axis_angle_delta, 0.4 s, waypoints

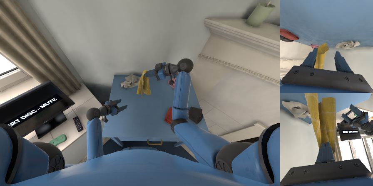R 555 -44 510, 26 81 -53, -95 31 0, 2. L 450 126 311, 58 -58 -57, 71 71 0, 58. Base. Head 0 56. Camera 101 -1 979, 56 0 -83, 0 -100 0

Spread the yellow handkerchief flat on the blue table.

right position: 0.0 0.0 0.0; gripper: 0.0
left position: 0.6 -6.1 2.2; rotation: -0.08 -0.07 0.99 13.1; gripper: 5.0
base: 0.0 0.0 0.0
